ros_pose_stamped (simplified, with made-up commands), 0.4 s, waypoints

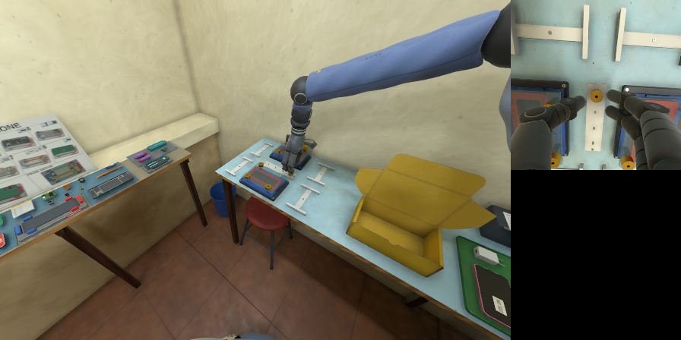R 803 -92 61, -1 0 -100, -86 51 0, 35, tips 0 -29 176, 15 28 178, -15 28 178. Base. Camera 142 6 580, 76 10 -65, 12 -99 0
pose: {position: {x: 0.8030, y: -0.0924, z: 0.0612}, orientation: {x: 0.496, y: -0.868, z: 0.000, w: 0.004}}
gripper: {position: 0.0348}
thumb: {thumb_x: 0.0000, thumb_y: -0.0293, thumb_z: 0.1762}
index: {index_x: 0.0152, index_y: 0.0281, index_z: 0.1783}
middle: {middle_x: -0.0152, middle_y: 0.0279, middle_z: 0.1783}
base: {forward: 0.0000, left: 0.0000, turn_left: 0.000}

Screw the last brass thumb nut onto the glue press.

pose: {position: {x: 0.8036, y: -0.0915, z: 0.0270}, orientation: {x: 0.495, y: -0.869, z: 0.001, w: 0.003}}
gripper: {position: 0.0344}
thumb: {thumb_x: 0.0000, thumb_y: -0.0294, thumb_z: 0.1762}
index: {index_x: 0.0152, index_y: 0.0280, index_z: 0.1783}
middle: {middle_x: -0.0152, middle_y: 0.0276, middle_z: 0.1783}
